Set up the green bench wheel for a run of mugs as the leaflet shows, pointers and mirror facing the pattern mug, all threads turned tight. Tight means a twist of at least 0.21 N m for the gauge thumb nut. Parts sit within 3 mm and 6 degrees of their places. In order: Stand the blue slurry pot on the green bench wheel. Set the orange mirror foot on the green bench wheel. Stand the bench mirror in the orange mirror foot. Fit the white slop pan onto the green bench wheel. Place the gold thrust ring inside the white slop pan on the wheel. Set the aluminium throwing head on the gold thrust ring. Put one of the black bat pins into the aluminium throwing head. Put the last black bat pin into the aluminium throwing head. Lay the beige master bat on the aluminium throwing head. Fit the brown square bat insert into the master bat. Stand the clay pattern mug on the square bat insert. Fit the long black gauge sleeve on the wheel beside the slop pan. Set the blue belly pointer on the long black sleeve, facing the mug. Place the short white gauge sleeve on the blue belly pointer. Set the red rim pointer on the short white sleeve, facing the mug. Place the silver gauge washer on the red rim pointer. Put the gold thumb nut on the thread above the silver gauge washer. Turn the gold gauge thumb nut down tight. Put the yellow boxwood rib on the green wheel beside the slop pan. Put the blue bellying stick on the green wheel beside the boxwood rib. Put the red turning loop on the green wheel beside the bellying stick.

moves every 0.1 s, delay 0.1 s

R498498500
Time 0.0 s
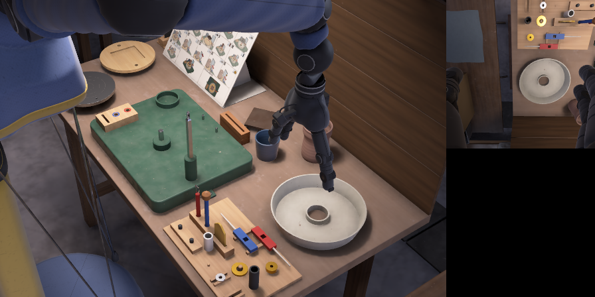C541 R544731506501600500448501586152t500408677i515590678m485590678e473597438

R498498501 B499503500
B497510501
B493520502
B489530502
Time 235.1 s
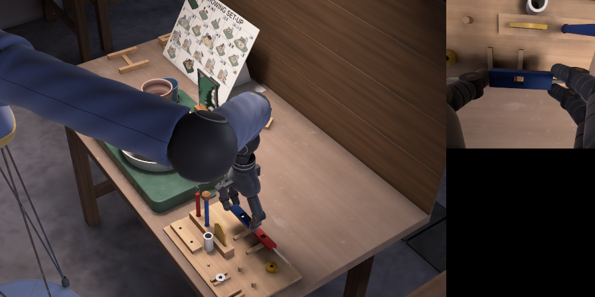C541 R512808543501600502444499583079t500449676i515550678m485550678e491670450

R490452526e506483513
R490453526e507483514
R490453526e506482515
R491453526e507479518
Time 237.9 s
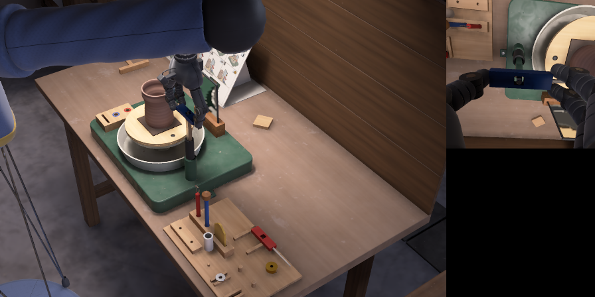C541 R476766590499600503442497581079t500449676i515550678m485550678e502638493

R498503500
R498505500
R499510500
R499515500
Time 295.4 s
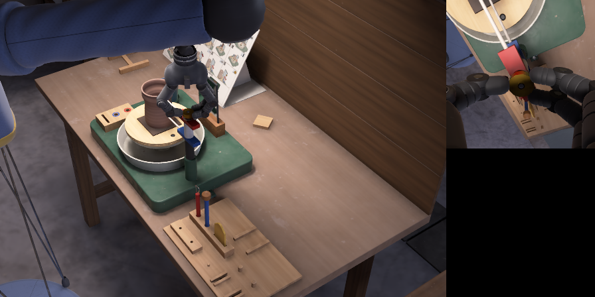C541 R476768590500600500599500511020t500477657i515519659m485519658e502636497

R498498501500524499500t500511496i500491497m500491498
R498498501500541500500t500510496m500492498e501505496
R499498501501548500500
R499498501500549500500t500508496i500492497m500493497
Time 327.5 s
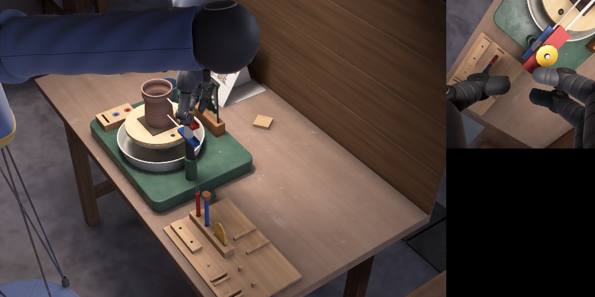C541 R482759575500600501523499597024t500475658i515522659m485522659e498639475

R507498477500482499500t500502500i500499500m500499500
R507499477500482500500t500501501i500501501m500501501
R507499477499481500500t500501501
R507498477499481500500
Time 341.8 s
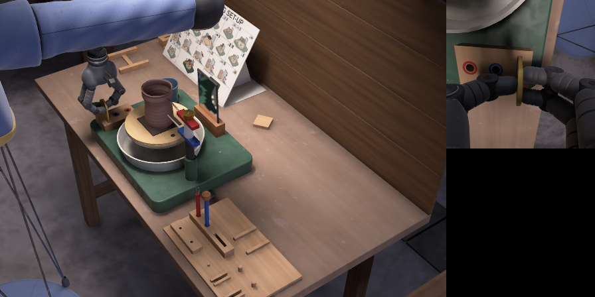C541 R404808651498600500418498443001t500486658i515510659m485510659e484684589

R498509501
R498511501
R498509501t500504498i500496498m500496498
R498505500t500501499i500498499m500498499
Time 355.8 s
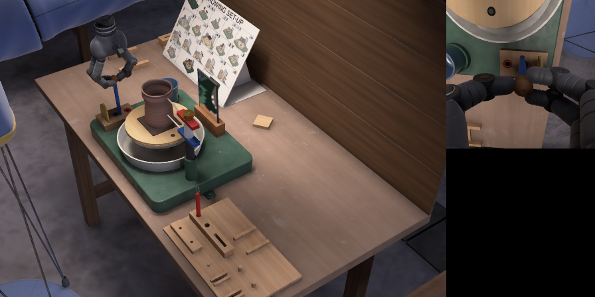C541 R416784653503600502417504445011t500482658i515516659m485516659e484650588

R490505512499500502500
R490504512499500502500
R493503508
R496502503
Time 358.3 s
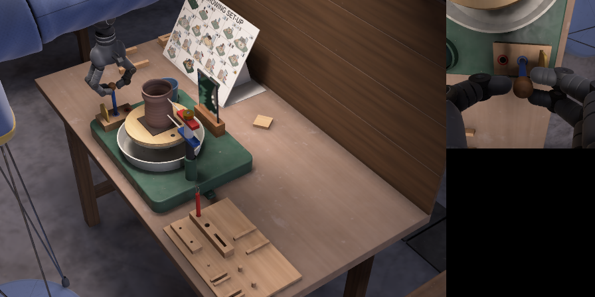C541 R413794657501600501417501445029t500473659i515525660m485525660e482658593

hold
hold
hold
R499497500
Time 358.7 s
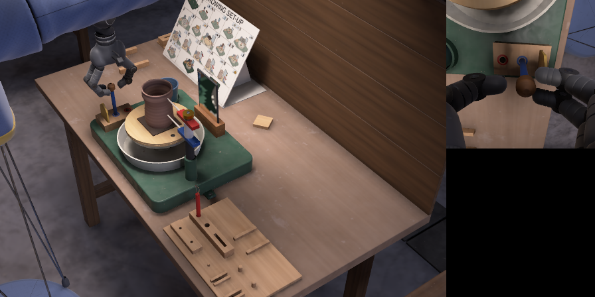C541 R413794657501600501417501444033t500471658i515526660m485526660e482658593

R499485500
R499472497499501500500i500501500m500501500e502478494
R503466483499506500500
R508467468500510500500
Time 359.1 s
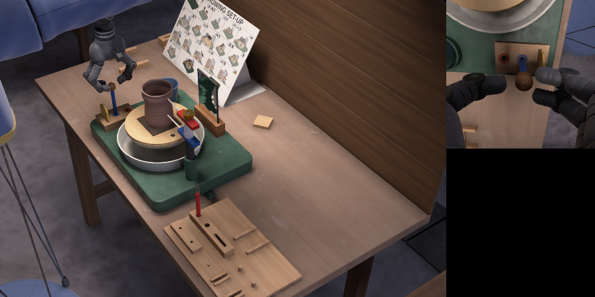C541 R413787656501600500416501446033t500471658i515527660m485527660e483651590

R512469459500513500500
R512471457499514500500
R512472457499515500500e517480458
R512473457499515500500e516479455
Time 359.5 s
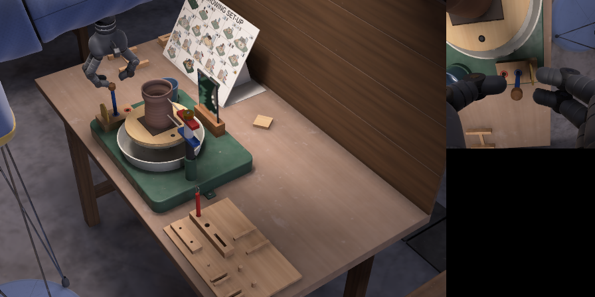C541 R419773638501600501407501463033t500471658i515527660m485527660e492642572

R513475456499515500500e516483451
R515478455499515500500e515486448
R520484455499515501500e514490443
R524490455499515501500
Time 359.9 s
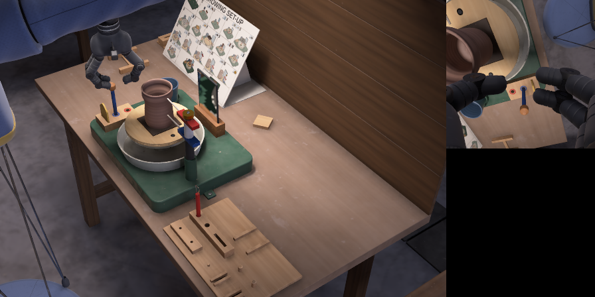C541 R425763619501600501401501485033t500471658i515527660m485527660e498635550

R527495455499515500500
R529498456499514500500
R529499457499514500500e506503434
R528499457499515500500e502502434
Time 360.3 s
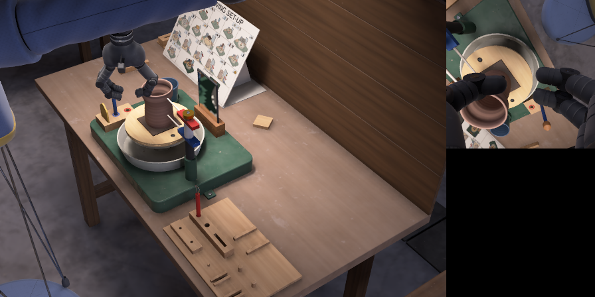C541 R440762597500600501400500510033t500471658i515527660m485527660e503636521

R528501458499515500500e499505434
R529505459499515500500
R531513463499515499500
R532520467499515499500
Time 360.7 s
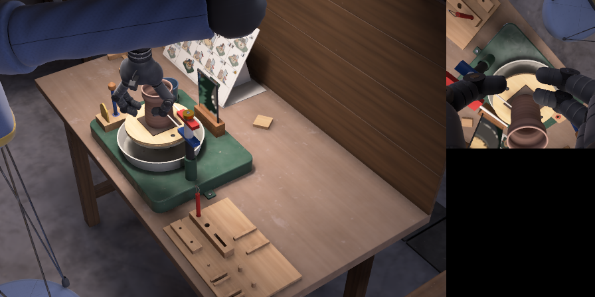C541 R451764581500600501404500530033t500471658i515527660m485527660e502640494

R532527472499515499500e495523453
R532531475500514499500e493523459
R531533477500514499500e493525462
R530533477500515499500e493523463
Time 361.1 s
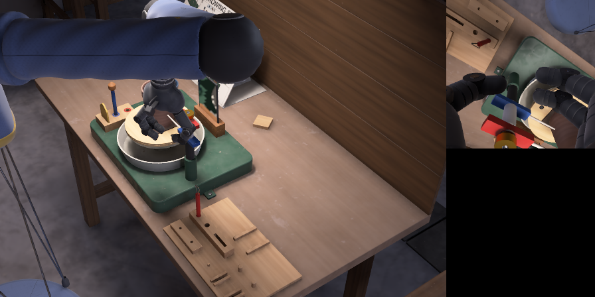C541 R466777569500600500413500550033t500471658i515527660m485527660e500650476

R530533476500515499500
R530532477500514499500
R525528481500512499500
R520520486501509499500
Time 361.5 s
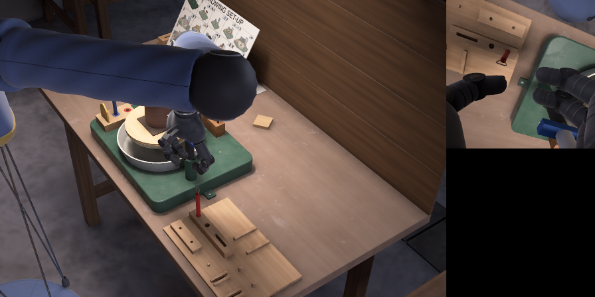C541 R481793558500600500427500569033t500471658i515527660m485527660e497659464

R510511493501505499500
R502502498
hold
hold
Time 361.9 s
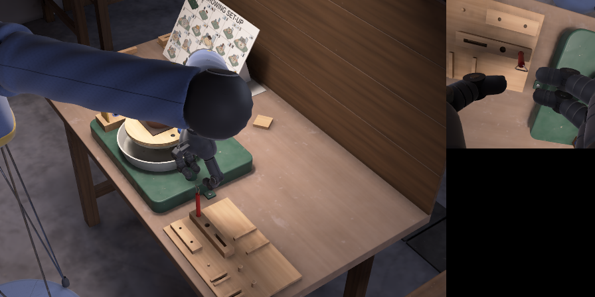C541 R484796556500600500430500572033t500471658i515527660m485527660e496661462

hold
R499499500
R499505500
R499515501e502507505
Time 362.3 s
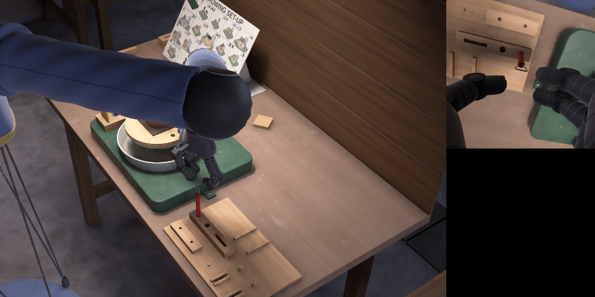C541 R484798556500600500430500572033t500471658i515527660m485527660e496661462

R499521502e503509507
R499522501e502515503
R499521501
R498520500e498524495
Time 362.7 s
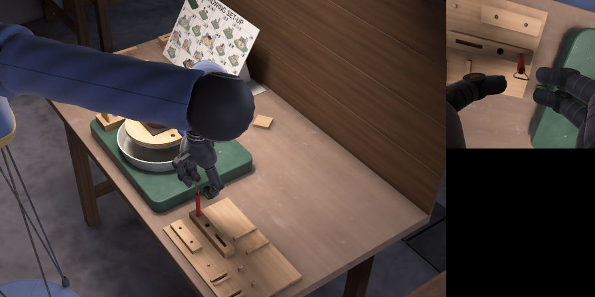C541 R484807557500600500430500572033t500471658i515527660m485527660e498666465

R498518500500501499500
R499517500
R499512501
hold
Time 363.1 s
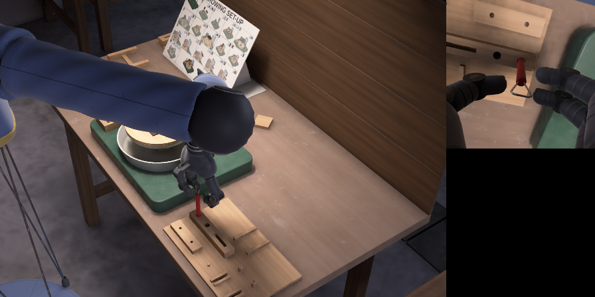C541 R484814556501600500431501572033t500471658i515527660m485527660e498673466

hold
hold
Rt500505500i500495500m500495500
hold
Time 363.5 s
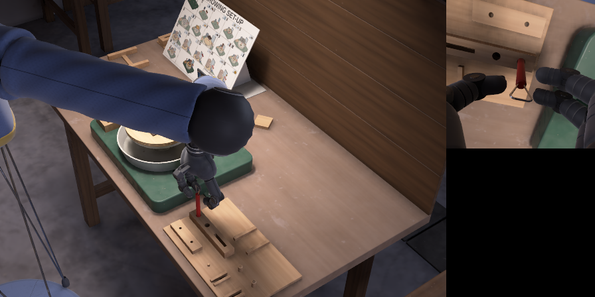C541 R484814556501600500431501572032t500472658i515527660m485527660e498673465

Rt500505500i500495500m500495500
Rt500503500i500495500m500495500
Ri500495500m500495500
Rt500502500i500495500m500495500
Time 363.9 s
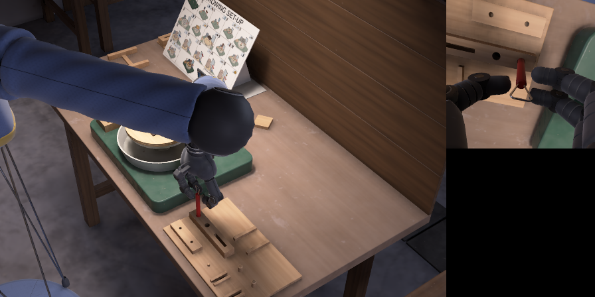C541 R484814556501600500431501572020t500477658i515520660m485519660e498673465

Rt500503500i500495500m500495500
Rt500504500i500495500m500495500
Rt500504500i500495500m500495500
Rt500504500i500495500m500495500
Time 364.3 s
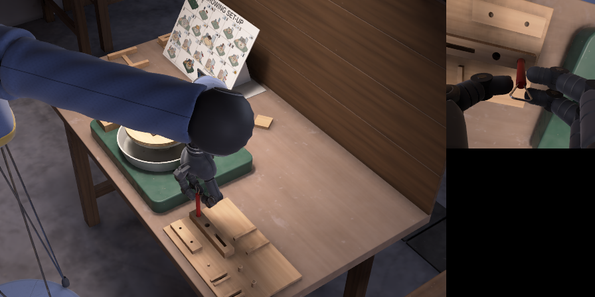C541 R484814556501600500431501572010t500481659i515514660m485514660e498673465

Rt500504500i500495500m500495500
Rt500504500i500495500m500495500
Rt500499500i500499500m500495500
Rt500500499i500499499m500500499
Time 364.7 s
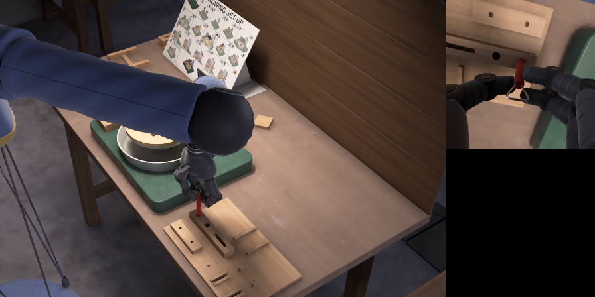C541 R484814556501600500431501572004t500484659i515511661m485509660e498673465

Rt500502498i500498498m500500499
Rt500504498i500497498m500500499
Rt500505498i500496498m500498499
hold
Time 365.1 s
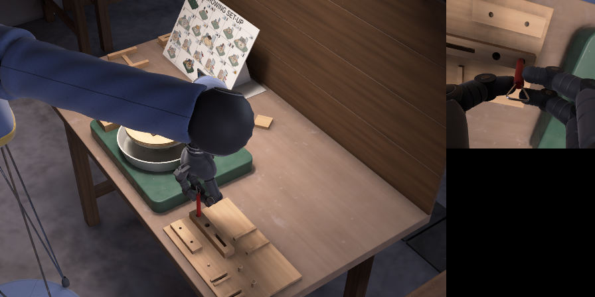C541 R484814556501600500431500572003t500484658i515511660m485509659e498673465

hold
R499490500
R499482500
R498477501
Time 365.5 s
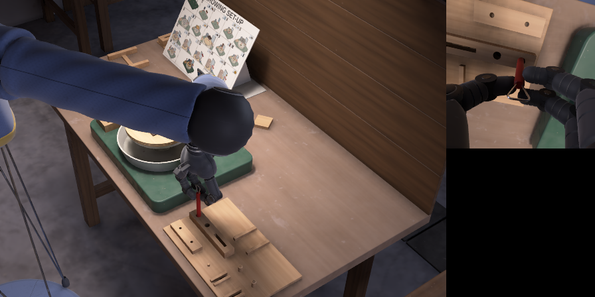C541 R485811556501600500431500572002t500485658i515511660m485507658e497672464

R496478502
R488481509
R479483518e507492519
R470481527
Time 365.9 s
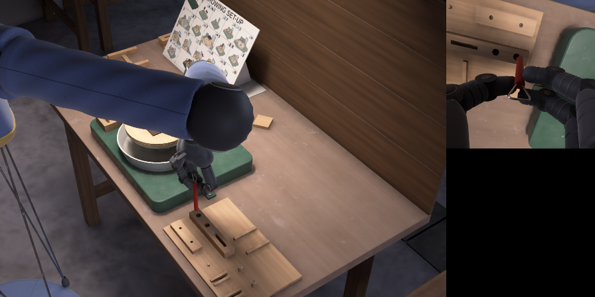C541 R480803560501600501431500572002t500485658i515511660m485507658e498668467

R464478531
R462477532499499500500
R462477532
R462477532
